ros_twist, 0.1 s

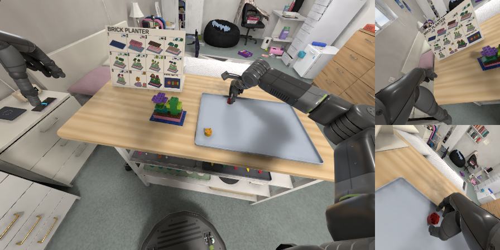R 644 -366 32, 0 -1 -100, 96 -27 0, 25, tips 15 19 124, 15 75 125, 6 44 74, -10 40 66, -22 39 60. L 497 259 262, 0 0 -100, -100 0 0, 96, tips 15 12 123, 21 -106 124, 4 -106 125, -13 -107 122, -28 -104 102. Base. Head -11 40. Camera 164 -17 449, 62 -15 -77, -20 -98 4

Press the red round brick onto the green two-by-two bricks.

right_twist: {linear: {x: 0.001, y: 0.003, z: -0.022}, angular: {x: 0.00, y: 0.00, z: 0.00}}
right_gripper: {position: 0.025}
right_thumb: {thumb_x: 0.000, thumb_y: 0.000, thumb_z: 0.000}
right_index: {index_x: 0.000, index_y: 0.000, index_z: 0.000}
right_middle: {middle_x: 0.000, middle_y: 0.000, middle_z: 0.000}
right_ring: {ring_x: 0.000, ring_y: 0.000, ring_z: 0.000}
right_little: {little_x: 0.000, little_y: 0.000, little_z: 0.000}
left_twist: {linear: {x: 0.000, y: 0.000, z: 0.000}, angular: {x: 0.00, y: 0.00, z: 0.00}}
left_gripper: {position: 0.096}
left_thumb: {thumb_x: 0.000, thumb_y: 0.000, thumb_z: 0.000}
left_index: {index_x: 0.000, index_y: 0.000, index_z: 0.000}
left_middle: {middle_x: 0.000, middle_y: 0.000, middle_z: 0.000}
left_ring: {ring_x: 0.000, ring_y: 0.000, ring_z: 0.000}
left_little: {little_x: 0.000, little_y: 0.000, little_z: 0.000}
cmd_vel: {linear: {x: 0.000, y: 0.000}, angular: {z: 0.00}}
head: {pan: 0.00, tilt: 0.00}
